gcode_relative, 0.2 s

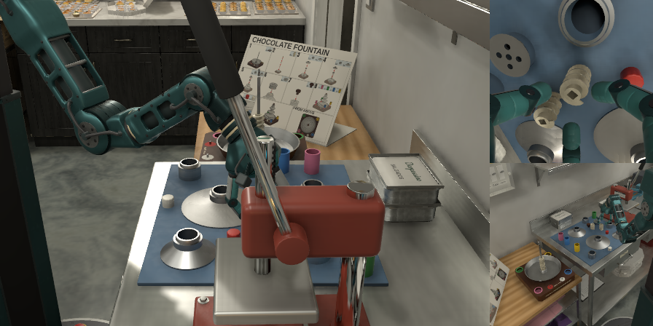R 621 -30 964, 18 16 -97, -95 30 -12, 44, tips 0 -30 152, 26 15 153, -26 15 153. Base. Camera 916 -831 1458, -35 83 -43, 92 39 0

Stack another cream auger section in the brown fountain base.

G91 G1 X1.0 Y1.0 Z-14.5 A0.0 B0.0 C0.0 S43.6
